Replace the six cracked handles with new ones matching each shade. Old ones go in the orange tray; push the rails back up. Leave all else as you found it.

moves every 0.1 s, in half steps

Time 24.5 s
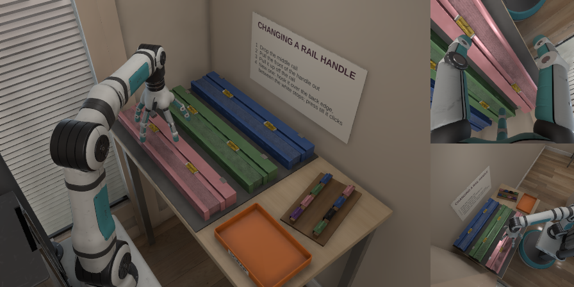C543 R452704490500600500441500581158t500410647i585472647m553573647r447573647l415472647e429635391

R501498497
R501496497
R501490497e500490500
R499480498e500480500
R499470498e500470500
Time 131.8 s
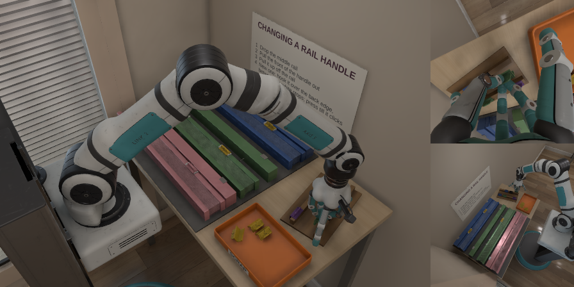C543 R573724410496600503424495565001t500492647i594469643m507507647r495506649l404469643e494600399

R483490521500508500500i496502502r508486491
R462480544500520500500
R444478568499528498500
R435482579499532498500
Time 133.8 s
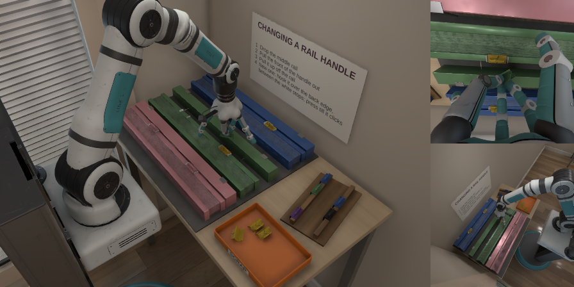C543 R507717493503600504524495597001t500492647i589471645m507507647r495506649l405470643e458585432

R429500585503534501500m491489491r508485490
R431500584503534501500
R431500584504534499500
R431500584504534499500
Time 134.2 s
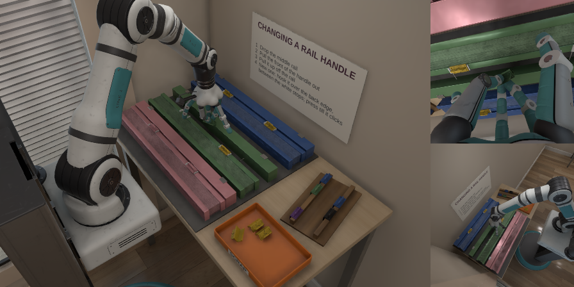C543 R490717514505600504551494586001t500491647i589471645m506506647r495506649l405470643e452588441

R429502585503534501500
R431504584503534501500
R436506578504534499500
R444506568504532499500
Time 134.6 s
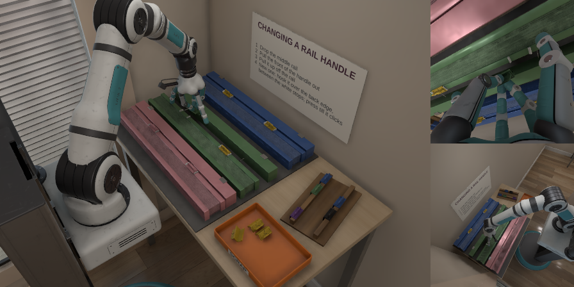C543 R475718532506600505571492570001t500491647i589471645m506506647r495506649l405470643e446595451

R458504549503526501500
R474504529503518501500
R487502513503510501500
hold
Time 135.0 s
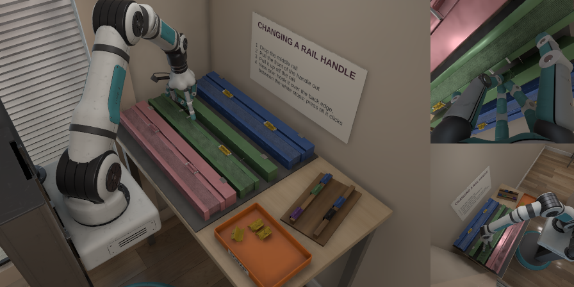C543 R468720541507600505580491559001t500491647i589471645m506506647r495506649l405470643e444599456

hold
hold
hold
R499498498
R499500498
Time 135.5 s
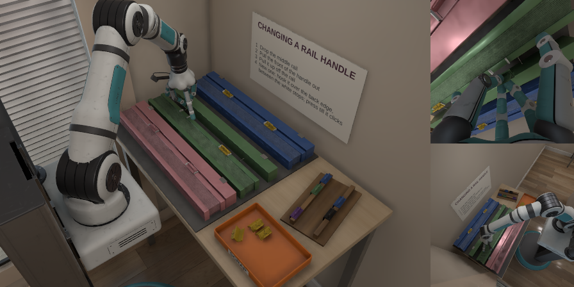C543 R468720541507600505580491559001t500491647i589471645m506506647r495506649l405470643e444599456

R499516496
R501532494m492489491r507485491
R501538494
R499530496
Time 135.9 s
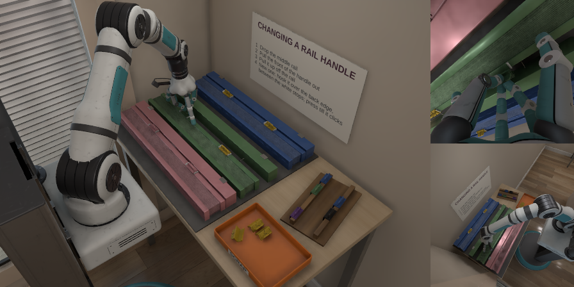C543 R468727540507600505580491559000t500491647i589471645m505506646r494504649l405470643e444601458

R496520493
R490512488t500510494m493493495r511492492
R485514484t500506496i502499499m495496496r509494494l494498496
R482514483t500505497i504499498m496495497r509493494l493497495
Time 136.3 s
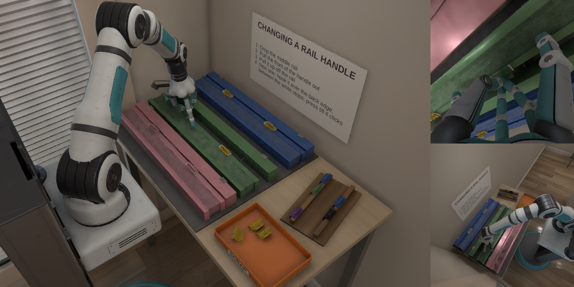C543 R468727540507600506580490559000t500497644i589471645m505507646r493507650l405469643e444601458

R483516485i505498498m496493496r509490493l493497495
R487518487t500502499m496489494r510487491l494498496
R492524491t500499501m495485492r511483489
R495532492m495483491l497499498
